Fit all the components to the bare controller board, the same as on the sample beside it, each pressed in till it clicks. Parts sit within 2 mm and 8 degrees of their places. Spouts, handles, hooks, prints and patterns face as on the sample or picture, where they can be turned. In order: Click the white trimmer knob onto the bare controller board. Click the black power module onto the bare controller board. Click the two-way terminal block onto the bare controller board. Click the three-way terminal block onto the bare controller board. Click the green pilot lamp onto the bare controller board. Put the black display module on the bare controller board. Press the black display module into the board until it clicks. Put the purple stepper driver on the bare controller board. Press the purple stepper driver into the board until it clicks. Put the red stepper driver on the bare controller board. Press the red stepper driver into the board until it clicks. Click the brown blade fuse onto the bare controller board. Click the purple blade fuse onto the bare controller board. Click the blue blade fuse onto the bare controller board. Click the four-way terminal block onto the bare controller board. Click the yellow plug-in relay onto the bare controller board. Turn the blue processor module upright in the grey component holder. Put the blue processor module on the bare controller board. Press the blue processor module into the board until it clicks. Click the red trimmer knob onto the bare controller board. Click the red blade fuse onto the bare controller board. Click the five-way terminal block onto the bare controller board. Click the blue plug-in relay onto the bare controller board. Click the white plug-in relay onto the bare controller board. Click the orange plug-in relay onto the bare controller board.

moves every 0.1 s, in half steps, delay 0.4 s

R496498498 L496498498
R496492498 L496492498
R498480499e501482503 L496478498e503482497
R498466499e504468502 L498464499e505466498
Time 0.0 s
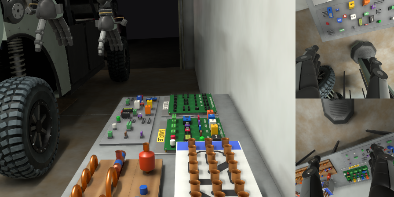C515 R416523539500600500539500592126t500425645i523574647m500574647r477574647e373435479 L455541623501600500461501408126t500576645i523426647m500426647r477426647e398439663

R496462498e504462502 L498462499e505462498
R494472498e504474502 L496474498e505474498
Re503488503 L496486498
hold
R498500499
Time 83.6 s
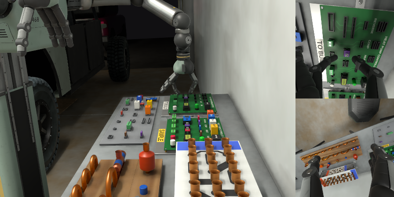C515 R436515448500600500537500593126t500425645i523574647m500574647r477574647e364437433 L536592616501600501599499488036t500528645i523398629m500474647r477398630e490483661

L387504486502498501500
L408508488
L428514490
L455520494
L479520498
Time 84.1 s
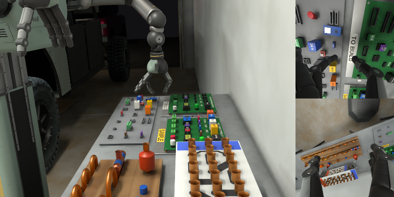C515 R436515448500600500537500593126t500425645i523574647m500574647r477574647e364437433 L505590613501600501599499488036t500528645i523397629m500474647r477399631e482483673

L491514501
hold
hold
hold
L498510499498500499500t500497500m500504500r500498498
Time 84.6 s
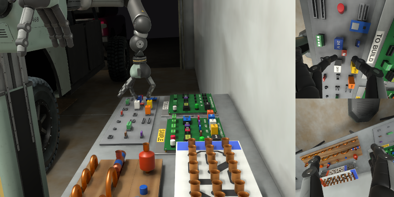C515 R436515448500600500537500593126t500425645i523574647m500574647r477574647e364437433 L489594611501600501599499489036t500528645i523397629m500474647r477400631e481486674

L498524499t500495500m500506500
L497528501
L500526500t500495500m500506500
L500516500t500495500m500506500
L498508499t500495500m500506500
L497504501t500495500m500506500
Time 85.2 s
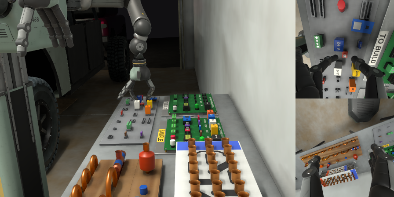C515 R436515448500600500537500593126t500425645i523574647m500574647r477574647e364437433 L488597611501600501599499489031t500526645i523397629m500477647r477400632e481487674

Lt500495500m500506500
Lt500495500m500506500
Lt500498499m500505498
Lt500494497i500503503m500512494r500499499
Lt500489495i500506505m500519491r500503502
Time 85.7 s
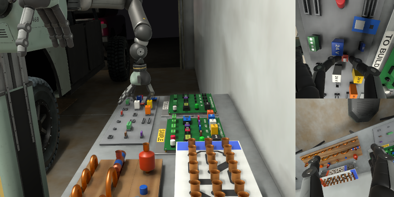C515 R436515448500600500537500593126t500425645i523574647m500574647r477574647e364437433 L488601611501600501599499489016t500519645i523397629m500485647r477400632e482489672

L500496500t500487495i500506505m500519491r500506505
L500478500i500506505r500506505
L504460500i500506505r500504503e498478504
L531448498i500507505r500503502
L563446493i500507505r500503502
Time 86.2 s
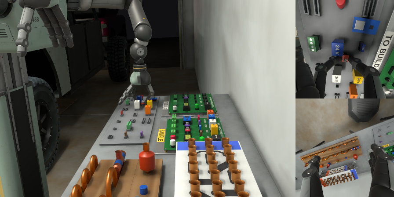C515 R436515448500600500537500593126t500425645i523574647m500574647r477574647e364437433 L488601611501600501599499489011t500517645i523400631m500488646r477402634e482489672

L593462488i500507504
L611484487501500503500i500507504r500502501
L618494486
L618498486i500506503r500502501e543492442
L604502489r500504502e539492441
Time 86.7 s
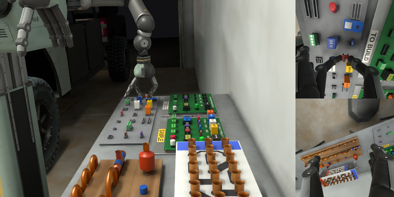C515 R436515448500600500537500593126t500425645i523574647m500574647r477574647e364437433 L496591610501600500599499489011t500517644i523409639m500488646r477410639e482484673

L590504491
L568514493501502498500i500504502r500504502
L547524496r500504502
L525524497
L509522499r500503502
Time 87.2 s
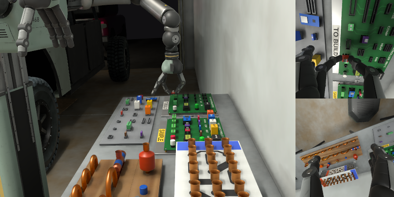C515 R436515448500600500537500593126t500425645i523574647m500574647r477574647e364437433 L526590606500600501599501489011t500517644i523418644m500488646r477414641e491482659

hold
L497502501
Lr500500499
hold
hold
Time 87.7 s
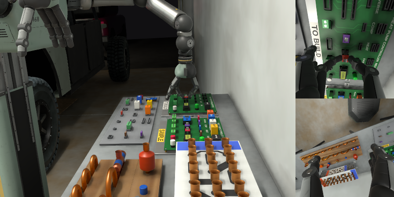C515 R436515448500600500537500593126t500425645i523574647m500574647r477574647e364437433 L538595604500600502599500488011t500517644i523422645m500488646r477419644e495485650

L497502503499500502500r500502501
L495506502
L496506500
L497506501
L497508501
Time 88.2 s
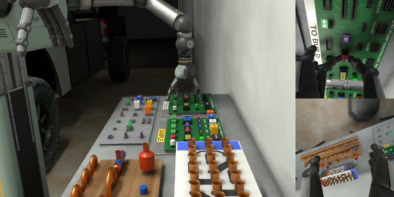C515 R436515448500600500537500593126t500425645i523574647m500574647r477574647e364437433 L538596604500600502599500488011t500517644i523422645m500488646r477420644e495485650

L497510501
hold
hold
hold
Lt500494498m500510497
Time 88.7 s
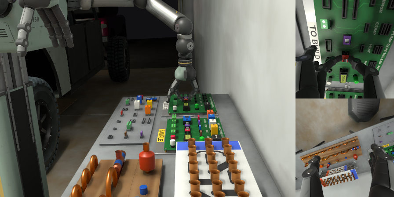C515 R436515448500600500537500593126t500425645i523574647m500574647r477574647e364437433 L537598605499600501599501488011t500517644i523422645m500488646r477422645e495486650

Lt500499500m500501500
Lt500501500m500499500
hold
Lt500501499m500500499
Lt500501500m500499500
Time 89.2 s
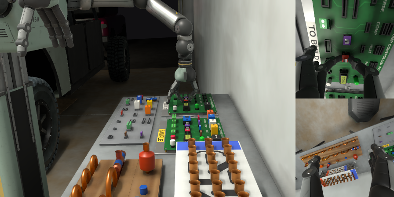C515 R436515448500600500537500593126t500425645i523574647m500574647r477574647e364437433 L537599605499600501599501488011t500517645i523422645m500488647r477422645e496487650

Lt500504500m500496500
Lt500504500
Lt500503500i500497499r500497499
Lt500501500i500486492m500497500r500487493
Lt500499500i500486492r500482489
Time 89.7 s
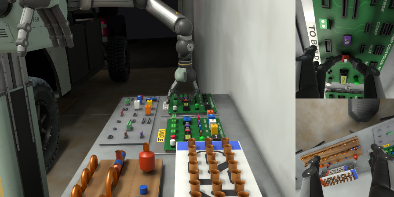C515 R436515448500600500537500593126t500425645i523574647m500574647r477574647e364437433 L537599605499600501599501488016t500519645i523422645m500486647r477422645e495487650

Li500487491r500483489
Li500488491r500488491
Li500490492r500493494
Lr500497497
Li500496497r500496496
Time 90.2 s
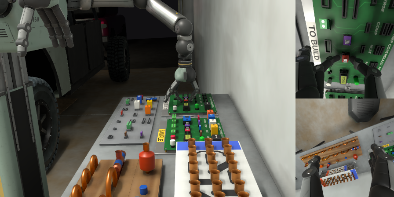C515 R436515448500600500537500593126t500425645i523574647m500574647r477574647e364437433 L537599605499600501599501488023t500522645i523410639m500481647r477408638e495487650

L500494500r500496496
L500490500i500499499
L500488500
L499488502501500498500
L499488502
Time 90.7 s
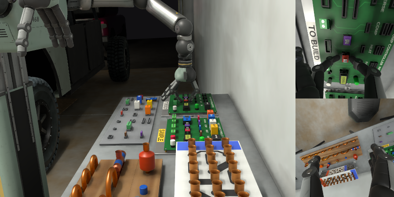C515 R436515448500600500537500593126t500425645i523574647m500574647r477574647e364437433 L537599605499600501599501488023t500521645i523398629m500480647r477402633e495487650

Lr500496496
hold
hold
Lt500497500m500504500r500495496
Lt500496500m500505500
